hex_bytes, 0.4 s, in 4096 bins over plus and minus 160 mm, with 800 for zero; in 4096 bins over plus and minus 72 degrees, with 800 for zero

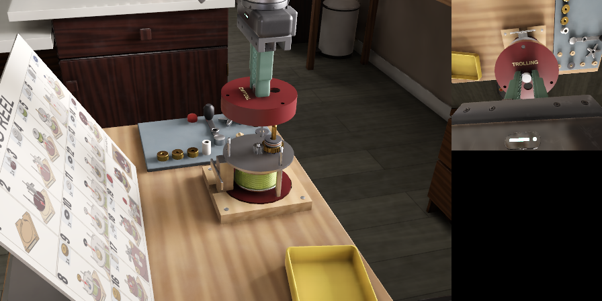R 54 317 695, 0 100 0, -24 0 97, 19. Camera 515, 0 53 85, 100 -1 0

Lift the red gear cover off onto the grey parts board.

A3DBEA778800800800FFC
